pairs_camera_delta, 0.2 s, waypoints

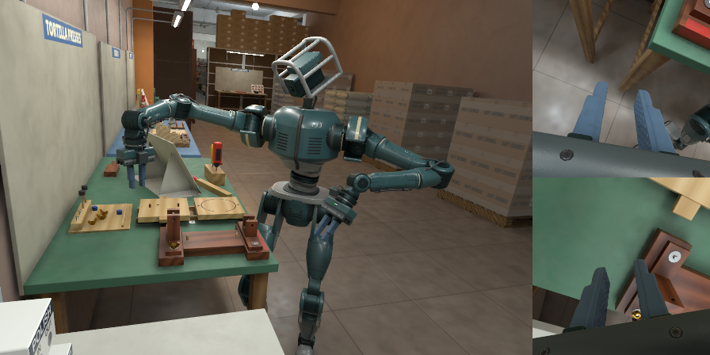R -429 20 1134, -7 96 28, 60 -19 78, 26. L 179 185 1106, -58 81 -3, -46 -29 84, 28. Base. Camera 1387, 8 -95 -29

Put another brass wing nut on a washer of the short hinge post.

R: position x=-42 y=-13 z=+31 rotation rx=+0.3 ry=-0.5 rz=+0.3 | L: position x=+0 y=+0 z=+0 rotation rx=+0.5 ry=-0.4 rz=-0.2 | base forward=+0 left=+0 turn_left=+0.0
